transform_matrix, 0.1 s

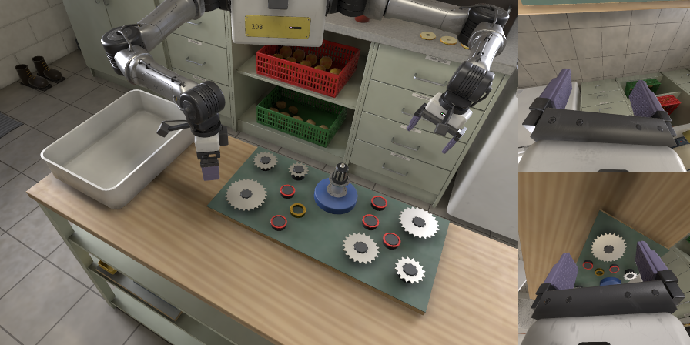R 603 -139 185, 0 0 -100, -98 -22 0, 94. L 468 425 192, -6 -17 -98, -61 -78 17, 94. Base. Camera 1236 33 813, -69 -6 -72, -8 100 0
right matrix: 0.217 -0.976 0.000 0.603 -0.976 -0.217 0.000 -0.139 0.000 0.000 -1.000 0.185; gripper: 0.094
left matrix: 0.793 -0.607 -0.057 0.468 -0.607 -0.777 -0.168 0.425 0.058 0.167 -0.984 0.192; gripper: 0.094
base: 0.000 0.000 0.000

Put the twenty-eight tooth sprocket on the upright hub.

right matrix: 0.218 -0.976 0.000 0.603 -0.976 -0.218 0.003 -0.139 -0.003 -0.001 -1.000 0.185
left matrix: 0.718 -0.693 -0.067 0.505 -0.693 -0.703 -0.160 0.366 0.064 0.161 -0.985 0.184
